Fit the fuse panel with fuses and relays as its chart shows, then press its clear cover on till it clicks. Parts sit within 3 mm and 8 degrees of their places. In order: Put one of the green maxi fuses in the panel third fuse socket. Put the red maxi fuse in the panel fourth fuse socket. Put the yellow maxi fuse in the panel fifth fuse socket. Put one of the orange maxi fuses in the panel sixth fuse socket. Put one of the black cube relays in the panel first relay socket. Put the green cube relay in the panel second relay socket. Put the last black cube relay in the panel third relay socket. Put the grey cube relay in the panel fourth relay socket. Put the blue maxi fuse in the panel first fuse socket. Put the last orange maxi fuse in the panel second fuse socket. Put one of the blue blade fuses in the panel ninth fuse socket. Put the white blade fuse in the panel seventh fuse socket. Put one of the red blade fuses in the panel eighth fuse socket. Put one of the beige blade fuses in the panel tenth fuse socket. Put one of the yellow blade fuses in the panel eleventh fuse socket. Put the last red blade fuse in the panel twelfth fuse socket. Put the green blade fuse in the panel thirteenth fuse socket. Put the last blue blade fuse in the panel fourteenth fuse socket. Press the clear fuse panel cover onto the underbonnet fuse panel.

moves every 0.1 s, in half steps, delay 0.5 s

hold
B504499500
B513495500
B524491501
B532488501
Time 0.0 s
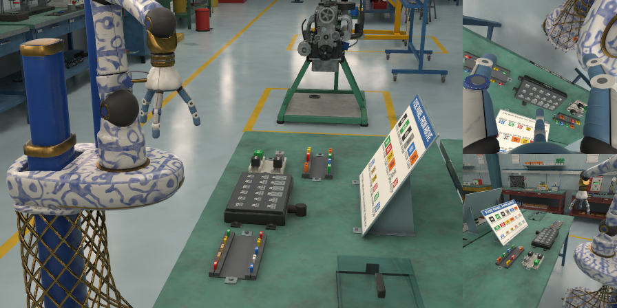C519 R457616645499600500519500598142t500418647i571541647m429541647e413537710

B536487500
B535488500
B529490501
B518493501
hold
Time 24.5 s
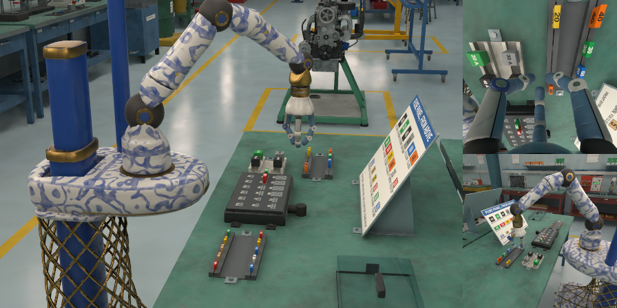C519 R554658743500600499576500435019t500482647i515509647m485509647e493559709

R503514505
R502508500
R500504498
hold
hold
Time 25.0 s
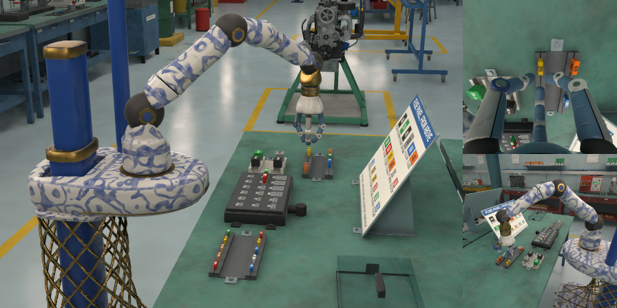C519 R562663758500600500576500435019t500482647i515509647m485509647e500569717

R500500500
hold
hold
hold
R500512500500498502500
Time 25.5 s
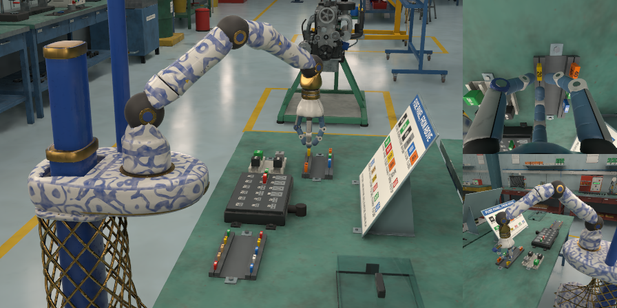C519 R563665758501600500576500435019t500482647i515509647m485509647e500569717

R498524500500496502500
R500528500
R500524500
R500516500
R500508500t500502500i498499500m502499500
R498502498t500504499i495497498m505497498
R499500496t500502500i499499500m501499500
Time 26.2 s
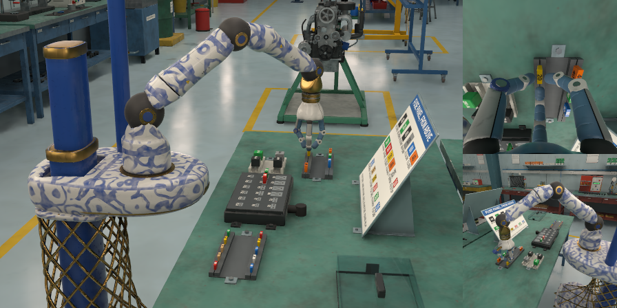C519 R563669758499600500577500437019t500482647i515509647m485509647e502571718

hold
hold
Rt500502500i498499500m502499500
Rt500502499i498499499m503499499
Rt500506497i492495496m508496496
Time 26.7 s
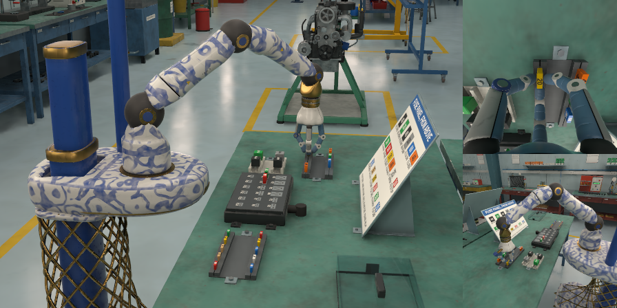C519 R563671758500600500577500437013t500485646i512507646m488507646e502572718

Rt500501500i499499500m501500500
Rt500504499i495497498m505497498
Rt500509496i489494494m511494494
Rt500512494i485491491m515491491
R500492500i486491491
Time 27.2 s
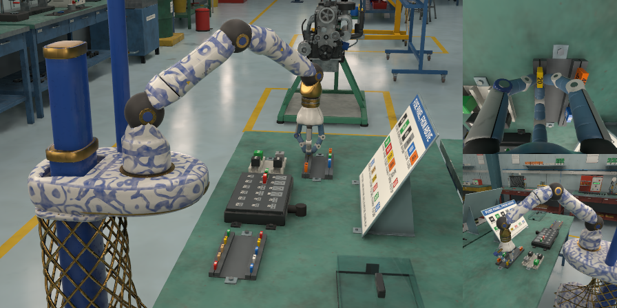C519 R563671758500600500577500437009t500487646i511507646m489506646e502572718

R498482498m513493492
R496468491
R490456481m512493492
R479452458
R468458433
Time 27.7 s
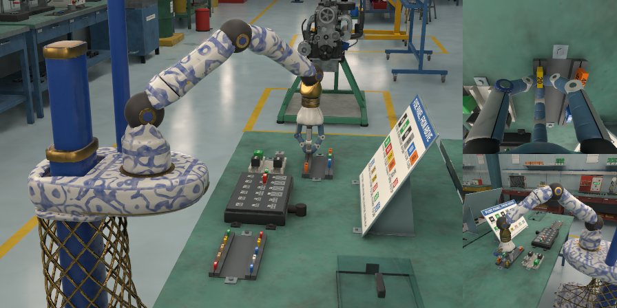C519 R563670758500600500577500437006t500489646i510506646m491505645e502572718

R460466415
R455472408e451446444
R453476406500502500500e449452445
R454480404
R452482403
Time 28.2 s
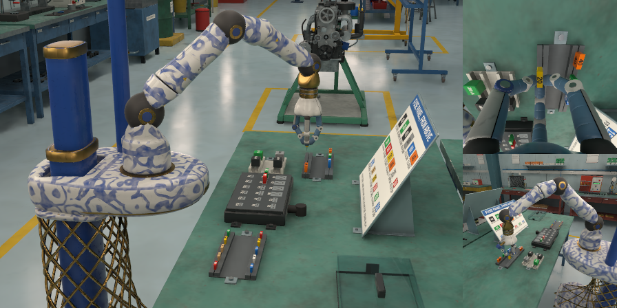C519 R558660749500600500577500437006t500489646i510506646m492505645e496562712

R452484405
R454486404
R454486404
R452488403
R452490403
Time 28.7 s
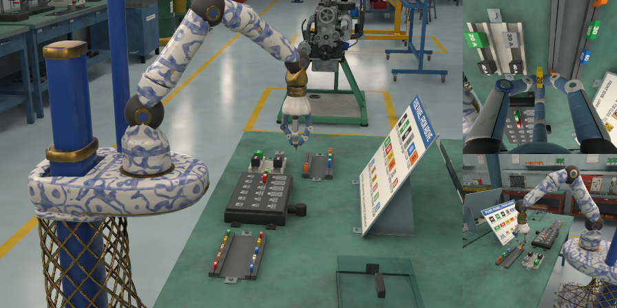C519 R546654724501600501577500436006t500489646i510506646m492505645e481549699

R454492404
R454496402498502502500
R452504403
R455512408
R465524427
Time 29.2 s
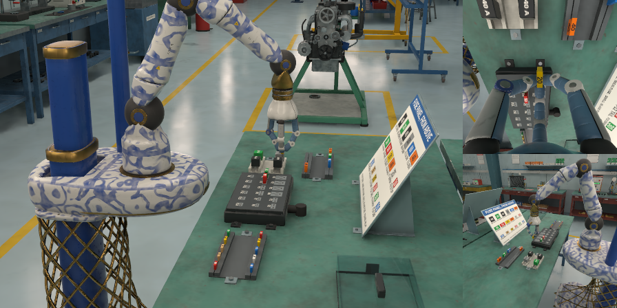C519 R533651699501600501577500436006t500489646i510506646m492505645e466542692

R475534447
R488534473
R494528490
R498518500t500511494i487491491m511493493
R500510500
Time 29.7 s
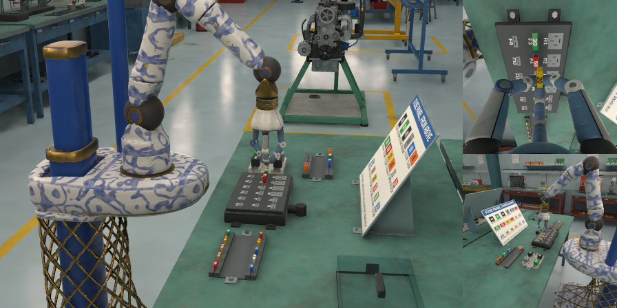C519 R522653675500600501576500435006t500489646i510506646m492505645e459540688

hold
R502502500
hold
R500500500
hold
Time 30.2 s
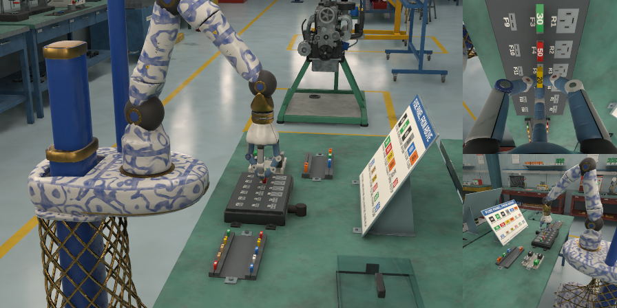C519 R520660671500600500576500435005t500489645i510506645m491505645e463541686

hold
R499504496
R499510494
R500512492
R499512494
R498512498
R500510500
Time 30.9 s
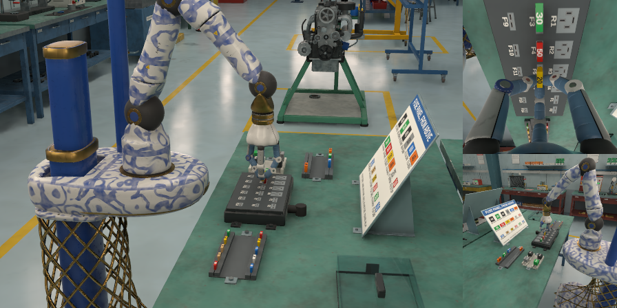C519 R520660671500600500576500435005t500489645i510506645m491505645e463542685

hold
hold
hold
R500508502t500517490i480486485m519489487
R500516502t500523485i473483477m525486480
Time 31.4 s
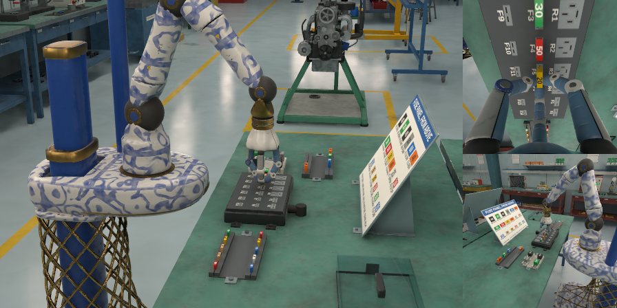C519 R520663670500600500576500435005t500489645i510505645m491505645e465542684

R500522502i473482477m525485480
R500522502m525485480
R500520502
Ri473484478m526484478
hold
hold
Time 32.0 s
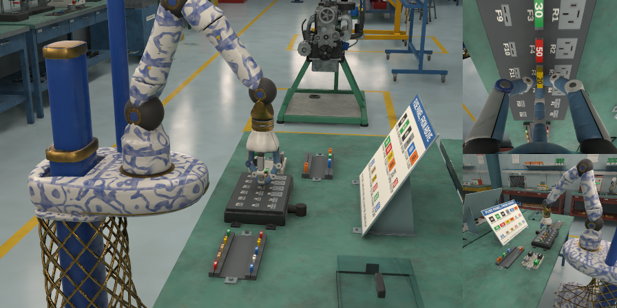C519 R520665670500600500576500435004t500490644i509506645m492505645e466543684

R500504502t500511494i485491490m514491490
R500500502t500499500i500499500m501500500
R502498502i501500500m499500500
R502496502t500499500i501500500m499500500
R500486502t500499499i501500499m499500499
R501474504
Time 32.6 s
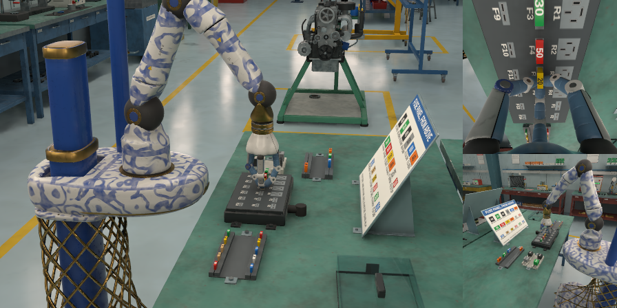C519 R520666670500600500576500436004t500490644i509506645m492505644e467543683

R508462512
R517458524
R535468547t500498501i502501501m498502501
R549482566t500497502i503501502m496502502
R556494578t500497502i503501502m496502502
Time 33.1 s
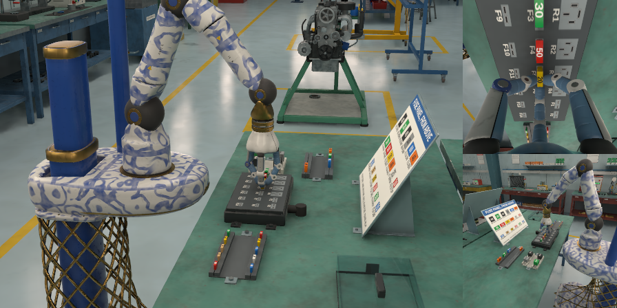C519 R520663670500600500576500435010t500487644i511507645m489506645e465542684

R556500578i502501501
R556504578t500498501
R556508578
R556510578m499501500
R554510578i501500500
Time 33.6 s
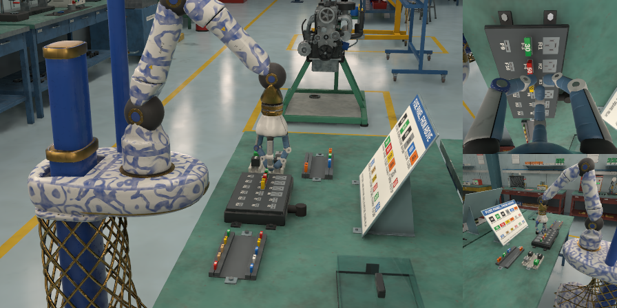C519 R530656684500600500576500435015t500484646i513508646m487508646e467543688

R554512578e550528515
R553514575e549530517
R546514561
R534516549
R520518529
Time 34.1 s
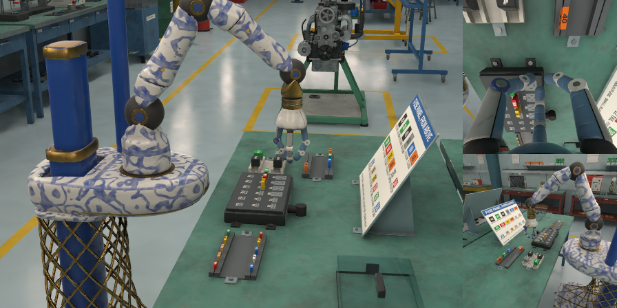C519 R545658705499600499576500435018t500483647i515509646m485509646e480548693

R511518515
R503514505
R500510500
hold
hold
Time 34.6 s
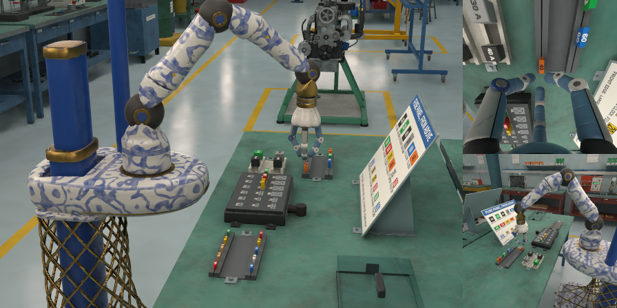C519 R555662719500600499576500435019t500483647i515508646m485509646e491556698

R500500500
hold
hold
hold
R500512500
R498524500
